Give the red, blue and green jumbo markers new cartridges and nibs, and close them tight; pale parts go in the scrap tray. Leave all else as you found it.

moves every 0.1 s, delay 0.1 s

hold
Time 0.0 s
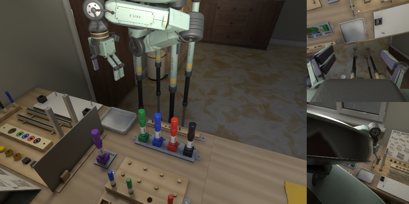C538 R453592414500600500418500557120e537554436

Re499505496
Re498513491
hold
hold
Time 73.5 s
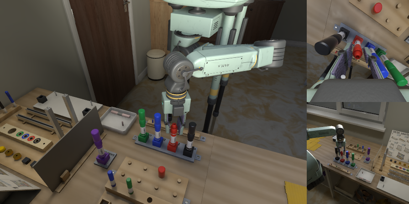C538 R518621365501600500410501457032e600563403

R500500500500440501500e501498502
R500500500500440500500e501504499
R500499500500440500500
R500500500500441500500e500500500
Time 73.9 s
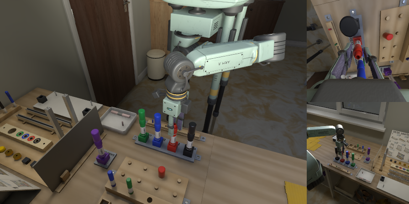C538 R518621365500600500466500406032e600562403

R501500500500440500500e500498501
R500500500500440500500e501503499
R500500500500439500500e500498501
R500500500500439500500e500502499
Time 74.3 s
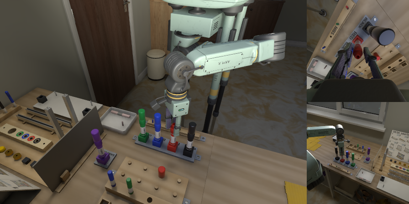C538 R518621365500600500551500414032e600562403

R500500500500440500500e500499500
R500500500500440500500e500502499
R500500500500441500500e499499500
R500500500500440500500e500502499
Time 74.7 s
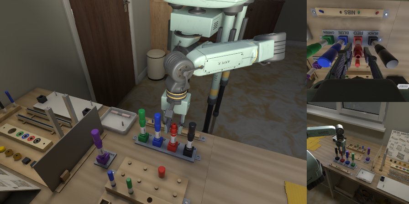C538 R518621365500600500600500495032e600562403

R500500500500440500500e500498501
R500500500500439500500e500502499
R500500500500440500500e499499500
R500500500500440500500e500502499
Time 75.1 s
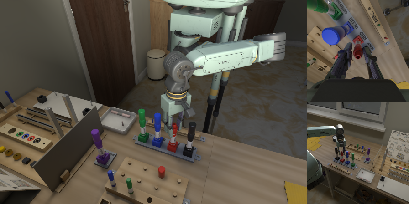C538 R518621365500600500574500567032e600562403

R500500501500444500468e500501500
R500500500500463500500
R500500500500483500500
hold
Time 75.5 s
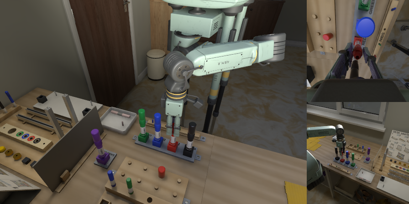C538 R518621365500600500516500599024e600562403

hold
hold
hold
hold
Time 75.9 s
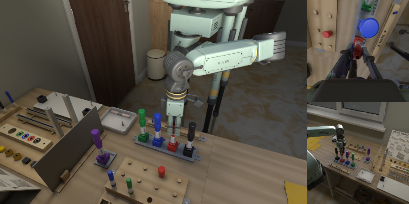C538 R518621365500600500516500599023e600562403

R500500500500524500500
R500500500500549500500
R500500500500559500500
R500500500500560500500e500523491
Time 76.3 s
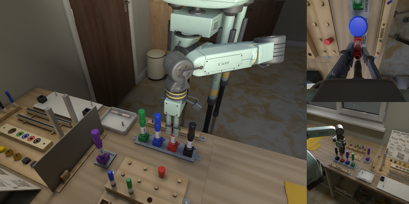C538 R518621365500600500558500581023e600567401

R500500500500559500500
R500500500500560500500
R500500500500560500500e499504498
R500500500500559500500
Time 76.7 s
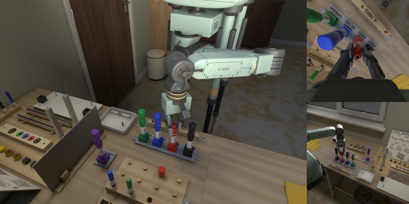C538 R518621365500600500600500497023e600574399

R500500500499560500500e500500500
R500500500499560500500e501496502
R500500500499559500500
R500500500500560500500e500497501
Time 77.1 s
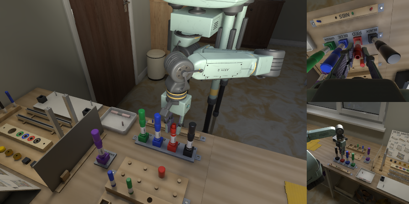C538 R518621365500600500560500420023e600575399

R500500500500559500500
R500500500499561500500e501496502
R500500500500559500500e500497501
R500500500500559500500
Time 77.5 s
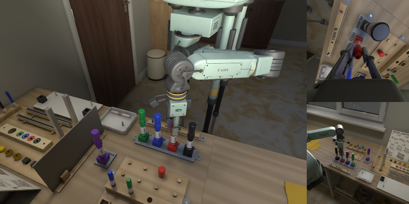C538 R518621365500600500477500403023e600573399

R500500500500560500500e500500500
R500500500500560500500e501498501
R500500500500560501500e501500501
R500500500500559501500e501500501
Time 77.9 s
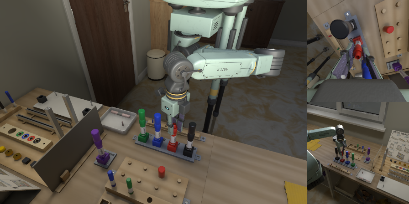C538 R518621365500600500410500456023e600574399

R500500500500559500500
R500500500500561500500e501499501
R500500500500560500500e500498501
R500500500500555500510
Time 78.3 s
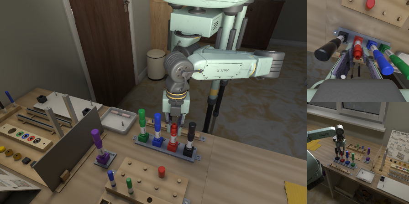C538 R518621365500600500405501531023e600574399

R500500500500538500509
R500500500500514500500
R499500500500481500500
R499500500500454500500
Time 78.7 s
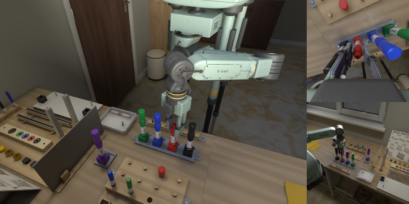C538 R518621365500600500420500560032e600576398

R500500500500442500500
R501500500500440500500e501478508
R501499500500441501500
R500499500500440501500
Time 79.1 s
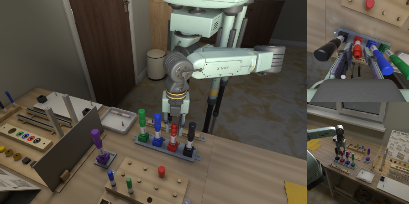C538 R518621365501600500401501489032e600567401

R500500500500440500500
R500500500500440500500e499491503
R500500500500441501500e500496502
R500500500500440500500e501503499
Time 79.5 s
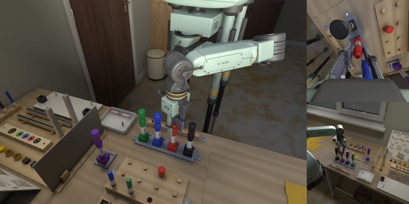C538 R518621365500600500446500416032e600562403

R500500500500441500500
R500500500500440500500e500503499
R501500500500440500500e500500500
R500500500500440500500e501504499
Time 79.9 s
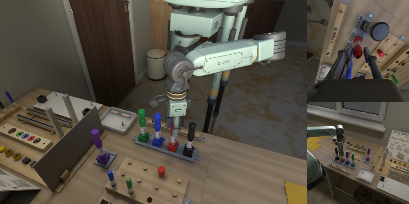C538 R518621365500600500531500405032e600563403

R500500500500440500500e500499501
R500500500500441500500e500503499
R500500500500441500500e500499500
R499500500500440500500e500499500
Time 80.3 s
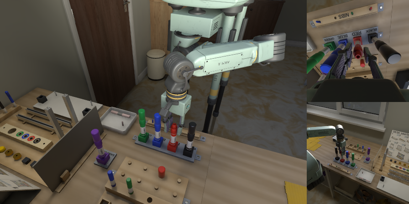C538 R518621365500600500593500464032e600563403

R500500500500441500500e500497501
R500500500500440500500e500500500
R500500500500440500500e500500500
R500500500500441500500e500502499
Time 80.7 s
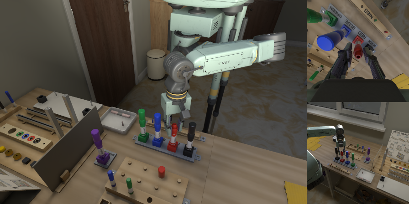C538 R518621365500600500587500549032e600562403

R500500500500440500500e500500500
R500500500500443500468
R500500500500463500500
R500500500500483500500
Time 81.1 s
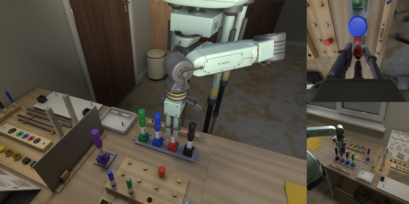C538 R518621365500600500519500598026e599560404

R500500500
R500500500500499500500
hold
hold
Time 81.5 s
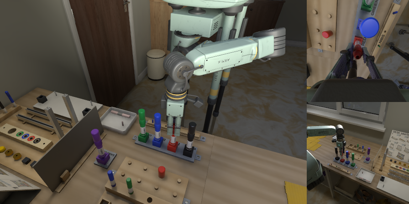C538 R518621365500600500515500599023e599559404

R500500500500524500500
R500500500500547500500e503521492
R500500500500555500500
R500500500500556500500
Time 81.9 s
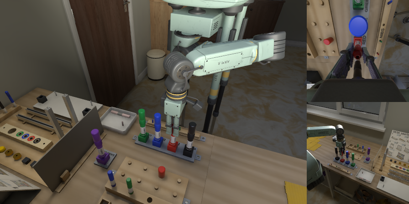C538 R518621365500600500555500583023e600566402

R500500500500556500500
R500500500500557500500
R500500500500557500500
R500500500500556500500e500509497
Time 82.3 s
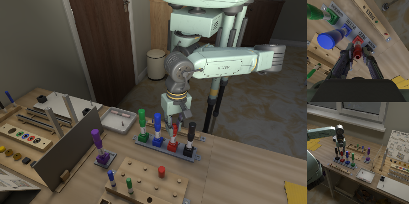C538 R518621365500600500600500504023e601573399

R500500500500556500500e499501499
R500500500500556500500
R499500500500557500500e500499500
R499500500500555500500e500496501
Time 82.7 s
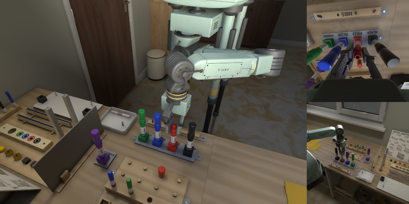C538 R518621365500600500578500437023e600574399

R500500500500549500500
R500500500500541500500e501502500
R500500500500538500500e501495502
R500500500500537500500
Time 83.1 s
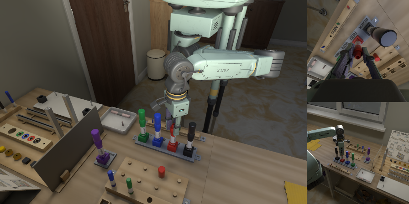C538 R518621365500600500520500402023e600573399

R500500500500536500500
R500500500500537501500e501500501
R500500500500538501500e500492503
R500500500500537500500
